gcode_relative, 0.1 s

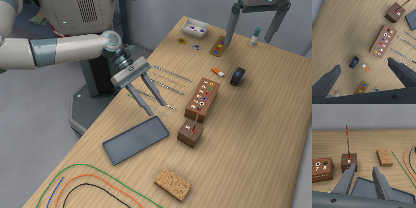R 595 264 150, 66 50 -56, 59 -81 -4, 47. L 473 583 304, 0 0 -100, 0 -100 0, 128. Camera 1047 192 816, -57 9 -82, 14 99 1

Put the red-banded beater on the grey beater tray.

T1 G91 G1 X1.0 Y20.8 Z0.4 A0.2 B-1.1 C0.5 S38.5
